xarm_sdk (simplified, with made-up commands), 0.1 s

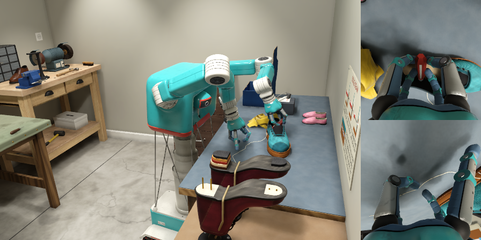R 370 -109 22, 32 2 -95, 94 8 32, 12, tips 0 -13 111, 94 0 111, 0 13 111, -91 0 113. L 516 41 87, 39 18 -90, 89 -33 32, 24, tips 0 19 123, 18 0 124, 0 -18 122, -19 0 121. Base. Camera 759 -1400 668, -45 81 -36, 88 46 -6
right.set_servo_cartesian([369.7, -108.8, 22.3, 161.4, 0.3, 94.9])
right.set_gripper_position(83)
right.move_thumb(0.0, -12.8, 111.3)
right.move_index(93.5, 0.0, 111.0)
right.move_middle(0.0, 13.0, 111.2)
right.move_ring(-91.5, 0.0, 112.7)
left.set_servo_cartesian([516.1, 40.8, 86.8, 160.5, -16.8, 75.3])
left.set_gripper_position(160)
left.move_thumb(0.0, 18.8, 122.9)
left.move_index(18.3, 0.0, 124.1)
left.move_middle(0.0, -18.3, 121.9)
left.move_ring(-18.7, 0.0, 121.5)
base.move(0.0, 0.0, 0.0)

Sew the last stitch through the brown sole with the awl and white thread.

right.set_servo_cartesian([377.8, -109.3, 24.0, 159.9, 0.5, 86.3])
right.move_thumb(0.0, -12.1, 110.9)
right.move_index(95.7, 0.0, 108.8)
right.move_middle(0.0, 12.5, 111.3)
right.move_ring(-93.5, 0.0, 110.7)
left.set_servo_cartesian([516.0, 40.4, 85.9, 160.4, -16.8, 75.4])
left.set_gripper_position(58)
left.move_thumb(0.0, 14.8, 121.2)
left.move_index(14.5, 0.0, 122.5)
left.move_middle(0.0, 12.0, 101.0)
left.move_ring(11.0, 0.0, 101.9)
